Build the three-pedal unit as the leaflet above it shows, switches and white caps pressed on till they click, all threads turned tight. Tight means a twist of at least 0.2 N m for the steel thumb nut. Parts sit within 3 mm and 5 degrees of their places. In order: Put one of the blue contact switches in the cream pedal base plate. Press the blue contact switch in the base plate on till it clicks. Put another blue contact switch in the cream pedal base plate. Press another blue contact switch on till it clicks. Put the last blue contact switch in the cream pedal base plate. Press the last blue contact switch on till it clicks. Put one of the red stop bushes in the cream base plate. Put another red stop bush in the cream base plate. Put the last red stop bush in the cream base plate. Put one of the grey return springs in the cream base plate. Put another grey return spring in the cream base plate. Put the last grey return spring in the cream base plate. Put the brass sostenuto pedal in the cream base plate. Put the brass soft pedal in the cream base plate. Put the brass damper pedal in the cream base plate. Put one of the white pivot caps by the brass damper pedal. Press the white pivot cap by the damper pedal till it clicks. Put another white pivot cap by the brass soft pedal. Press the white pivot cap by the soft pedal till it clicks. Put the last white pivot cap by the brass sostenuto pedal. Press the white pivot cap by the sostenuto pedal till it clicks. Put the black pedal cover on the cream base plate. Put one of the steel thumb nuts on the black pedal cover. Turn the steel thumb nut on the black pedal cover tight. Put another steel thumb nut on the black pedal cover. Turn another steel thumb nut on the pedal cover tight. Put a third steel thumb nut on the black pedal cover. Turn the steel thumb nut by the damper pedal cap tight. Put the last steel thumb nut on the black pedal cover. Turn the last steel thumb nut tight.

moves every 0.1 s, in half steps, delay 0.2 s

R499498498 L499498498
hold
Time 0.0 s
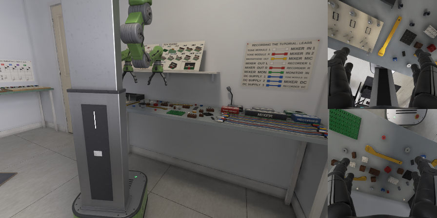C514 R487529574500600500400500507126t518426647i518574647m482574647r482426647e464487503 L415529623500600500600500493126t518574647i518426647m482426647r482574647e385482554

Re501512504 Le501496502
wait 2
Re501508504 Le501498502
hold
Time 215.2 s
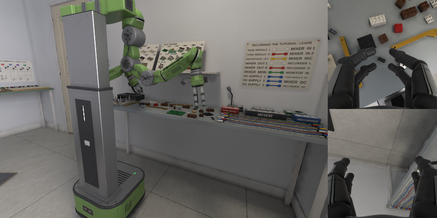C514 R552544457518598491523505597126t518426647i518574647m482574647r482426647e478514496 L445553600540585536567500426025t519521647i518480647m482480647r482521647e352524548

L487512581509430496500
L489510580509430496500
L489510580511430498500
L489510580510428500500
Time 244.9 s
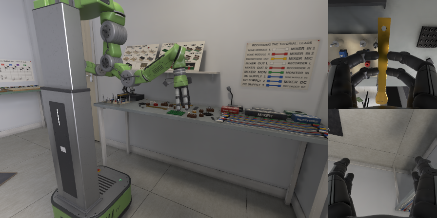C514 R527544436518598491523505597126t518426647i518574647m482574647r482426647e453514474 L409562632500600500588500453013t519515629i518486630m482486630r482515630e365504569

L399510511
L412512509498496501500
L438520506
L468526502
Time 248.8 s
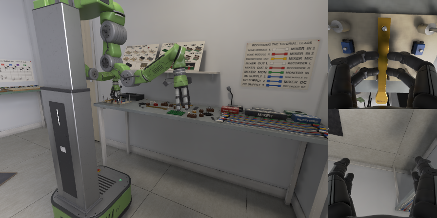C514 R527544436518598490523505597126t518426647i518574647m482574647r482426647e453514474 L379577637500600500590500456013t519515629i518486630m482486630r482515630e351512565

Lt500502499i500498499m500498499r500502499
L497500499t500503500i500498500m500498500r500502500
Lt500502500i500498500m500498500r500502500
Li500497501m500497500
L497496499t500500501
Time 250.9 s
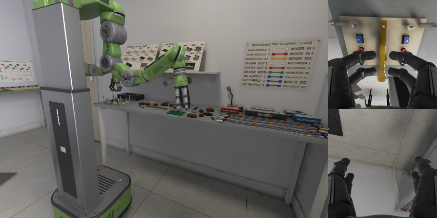C514 R527544436518598490523505597126t518426647i518574647m482574647r482426647e453514474 L379557637500600500590500456023t519519630i518480631m482481630r482519631e351504565

B501496500
B506486500
B512471500
B517460500
L514498500499500503500 B518455500
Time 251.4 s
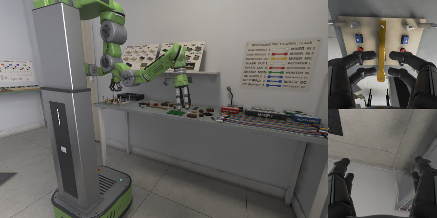C514 R528543435519598490523505597126t518426647i518574647m482574647r482426647e456514474 L380557637501600500590499456023t519519630i518480631m482481630r482519631e354504565

B517457500
L499500498 B514466500
B508481500
hold
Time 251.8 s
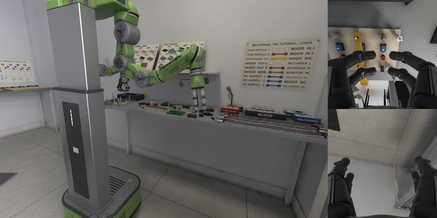C514 R550545434518598490523505597126t518426647i518574647m482574647r482426647e475514473 L401557636499600499590500456023t519519630i518480631m482481630r482519631e373504564

hold
hold
hold
hold
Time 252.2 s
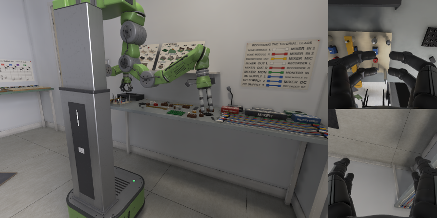C514 R553544434518598490523505597126t518426647i518574647m482574647r482426647e480514473 L405557635500600500590500456023t519519630i518480631m482481630r482519631e378504564

hold
hold
hold
hold
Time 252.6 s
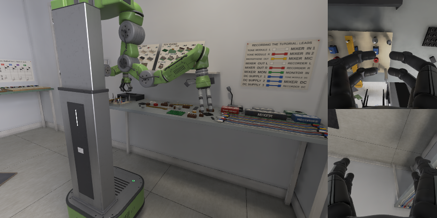C514 R554544434518598490523505597126t518426647i518574647m482574647r482426647e480514472 L406557635500600499590500456023t519519630i518480631m482481630r482519631e378504564

hold
L508500494500496500500t500503500i500498500m500497500r500503500
L521502488500490500500
L534506479500480500500i500498500
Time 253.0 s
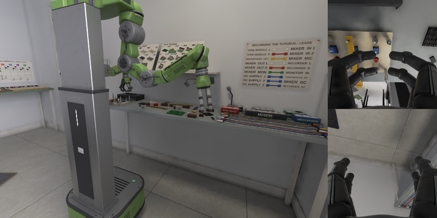C514 R553544434518598490523505597126t518426647i518574647m482574647r482426647e480514472 L405557635500600500590500456023t519519630i518480631m482481630r482519631e378504564

L546508471500470500500
L554510466500466500500
L559510462500464500500
L559510462500464500500
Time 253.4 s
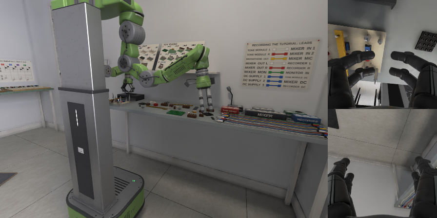C514 R554544434518598490523505597126t518426647i518574647m482574647r482426647e480514472 L412558631500600499595500469028t519522630i518478631m482478630r482522631e380506562

L559510462501464497500
L559512462501464497500
L562512463500462500500
L562510463500462500500
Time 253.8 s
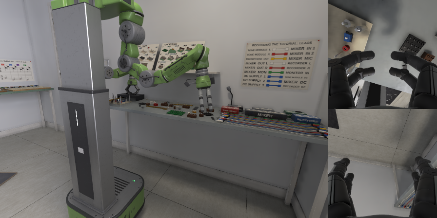C514 R554544434518598490523505597126t518426647i518574647m482574647r482426647e480514472 L425561623500600500600500496028t519522630i518478631m482478630r482522631e384509559

L559510462499464498500
L557510463501464497500
L560510464501464497500
L559510462499464498500
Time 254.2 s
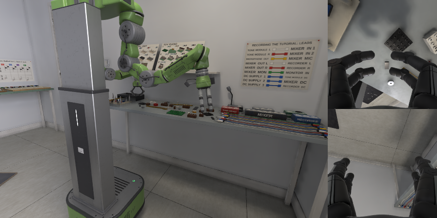C514 R554544434518598490523505597126t518426647i518574647m482574647r482426647e480514472 L439563615499600499597501523028t519522630i518478631m482478630r482522631e389511557

L559510462500464500500
L560510464502462499500
L560510464501462497500
L560510464499464498500
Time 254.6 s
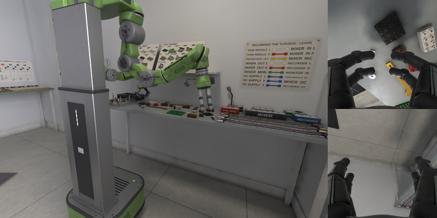C514 R554544434518598490523505597126t518426647i518574647m482574647r482426647e480514472 L452566607499600500588501548028t519522630i518478631m482478630r482522631e395513556

L559510462499464498500
L559510462502464499500
L560510464502464499500
L560512464501464497500
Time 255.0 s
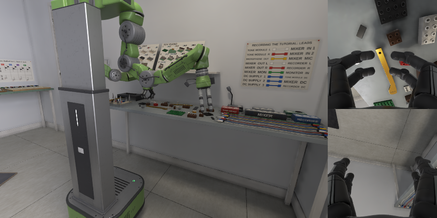C514 R554544434518598490523505597126t518426647i518574647m482574647r482426647e480514472 L466568599500600499571501571028t519522630i518478631m482478630r482522631e403513555

L554514466499466498500
L536518475499476498500
L518522488501486497500
R497498499 L504522495
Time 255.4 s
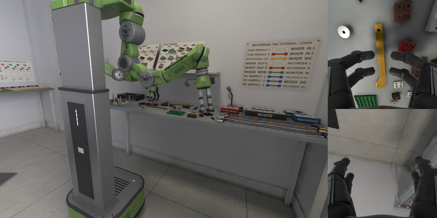C514 R554544434518598490523505597126t518426647i518574647m482574647r482426647e480514473 L479572591499600500550500587028t519522630i518478631m482478630r482522631e411511554

L499514498
L497506499
L497502499
L497500499500500500500
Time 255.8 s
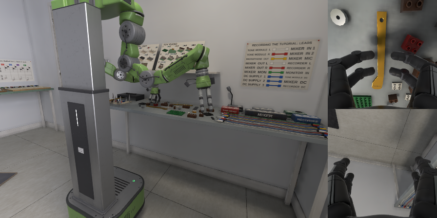C514 R554544434518598490523505597126t518426647i518574647m482574647r482426647e480514473 L482576590500600500544500590028t519522630i518478631m482478630r482522631e413512554

hold
hold
L491504497
L485514496
L486528497
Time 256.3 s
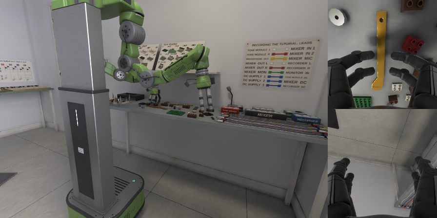C514 R554544434518598491523505597126t518426647i518574647m482574647r482426647e480514472 L481576590500600500544500590028t519522630i518478631m482478630r482522631e413512554

L493538500
L497532499
L500520500
L499510498
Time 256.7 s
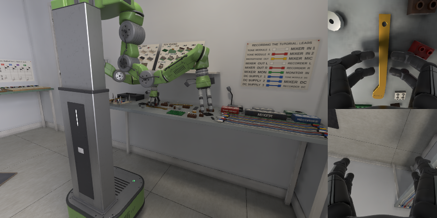C514 R554544434518598491523505597126t518426647i518574647m482574647r482426647e480514472 L479583589500600500544500590028t519522630i518478631m482478630r482522631e411514554

hold
hold
hold
Lt500494500i500505500m500505500r500495500
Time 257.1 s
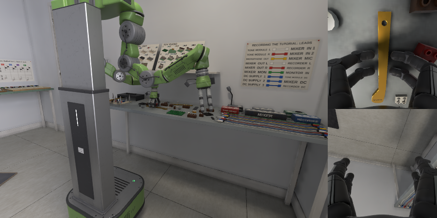C514 R554544434518598491523505597126t518426647i518574647m482574647r482426647e480514472 L480585589500600500544500590028t519522630i518478631m482478630r482522631e411514554

hold
Li500505500r500495500
Lt500497500i500505500m500505500r500495500
Lt500503500i500505500m500505500r500495500
Li500505500r500499500
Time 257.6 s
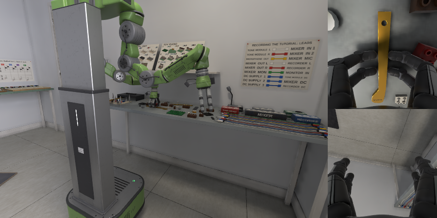C514 R554544434518598490523505597126t518426647i518574647m482574647r482426647e480514473 L480585589500600500544500590018t519517631i518483631m482482630r482518631e411514554

Lt500501500i500501499m500501500r500499499
Lt500492497i500510494m500510495r500488494
Lt500485492i500519487m500519488r500478487
Lt500483489i500525482m500524482r500473481
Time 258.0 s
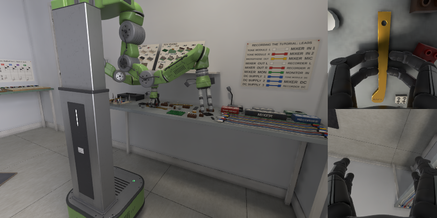C514 R554544434518598491523505597126t518426647i518574647m482574647r482426647e480514473 L480585589500600500544500590018t519519631i518486631m482485631r482517631e411514554

Lt500485490
Lm500524483r500474482
hold
hold
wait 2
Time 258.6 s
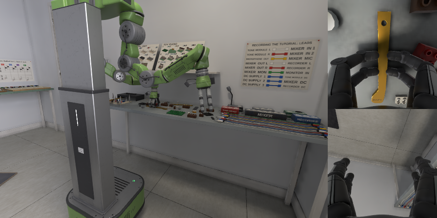C514 R554544434518598490523505597126t518426647i518574647m482574647r482426647e480514472 L480585589500600500544500590013t519515630i518486630m482486630r482515630e411514554

L498496501
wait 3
L499486498
L498474497
L498460497500500500500
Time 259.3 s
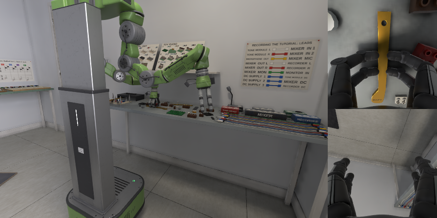C514 R554544434518598490523505597126t518426647i518574647m482574647r482426647e480514472 L480585590500600500544500590013t519515629i518486630m482486630r482515630e412514554

L498450497
L500452500
L499468498
L499482498
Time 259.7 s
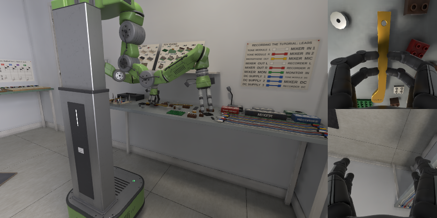C514 R554544434518598490523505597126t518426647i518574647m482574647r482426647e480514472 L480577589500600500544500590013t519515629i518486630m482486630r482515630e411513553

hold
hold
hold
L497486499
L496474501
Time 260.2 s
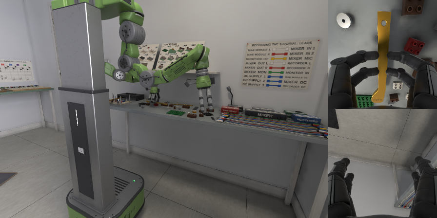C514 R554544434518598490523505597126t518426647i518574647m482574647r482426647e480514472 L480574589500600500544500590013t519515629i518486630m482486630r482515630e411512553

L487458506500504500500
L472448509500510500500
L447448522499518498500
L423458533499528498500
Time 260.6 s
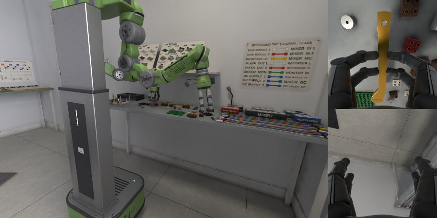C514 R554544434518598490523505597126t518426647i518574647m482574647r482426647e480514472 L479569590500600500545500589013t519515629i518486630m482486630r482515630e411511553

L408474539500534500500
L402488540499536503500
L401496543499536503500
L401498543498536501500
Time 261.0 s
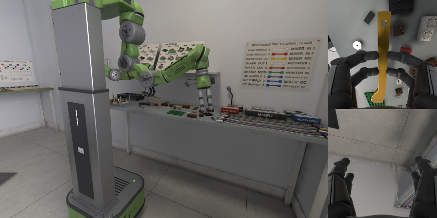C514 R554544434518598491523505597126t518426647i518574647m482574647r482426647e480514472 L465561596501600500561499579013t519515629i518486630m482486630r482515630e401512553

L401498543500536500500
L400498541500536500500
L400500541499538503500
L400500541499538503500
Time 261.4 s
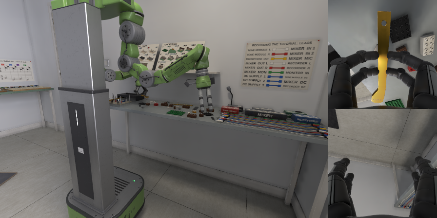C514 R554544434518598491523505597126t518426647i518574647m482574647r482426647e480514472 L445560606501600500580499560013t519515629i518486630m482486630r482515630e390513553

L400500541500536500500
L400498541500536500500
L401498543498536501500
L400500541499536503500
